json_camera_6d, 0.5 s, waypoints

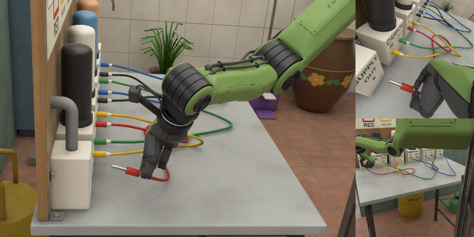R -67 116 919, -32 94 10, -6 -13 99, 0, tips 16 37 106, 19 53 108, 6 45 63, -10 43 55. Base. Camera 1317, 9 -91 -41
{"arm": {"position": [-0.067, 0.116, 0.919], "rotation": [-0.945, -0.311, -0.101, -0.063, -0.130, 0.990], "gripper": 0.000, "thumb": [0.016, 0.037, 0.106], "index": [0.019, 0.053, 0.108], "middle": [0.006, 0.045, 0.063], "ring": [-0.010, 0.043, 0.055]}, "base": [0.000, 0.000, 0.000]}

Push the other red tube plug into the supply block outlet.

{"arm": {"position": [-0.083, 0.126, 0.922], "rotation": [-0.958, -0.286, -0.022, 0.016, -0.131, 0.991], "gripper": 0.001, "thumb": [0.019, 0.050, 0.100], "index": [0.021, 0.041, 0.100], "middle": [0.006, 0.044, 0.063], "ring": [-0.010, 0.043, 0.055]}, "base": [0.000, 0.000, 0.000]}
